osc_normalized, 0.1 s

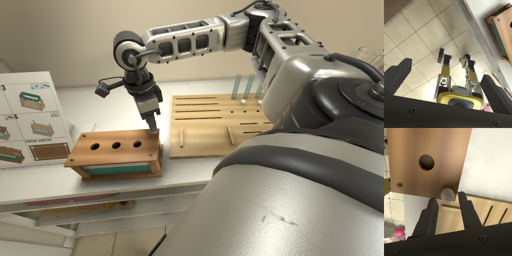R 391 -217 1002, 0 0 -100, 93 -37 0, 33. L 365 171 1254, 0 0 -100, 0 -100 0, 110. Base. Head -49 48. Camera 91 -59 1333, 44 -51 -74, -76 -65 0

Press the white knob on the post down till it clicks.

[-0.001, 0.001, 0.003, 0.000, 0.000, 0.000, 0.41, 0.000, 0.000, 0.000, 0.000, 0.000, 0.000, -1.00, 0.000, 0.000, 0.000, 0.000, 0.000]
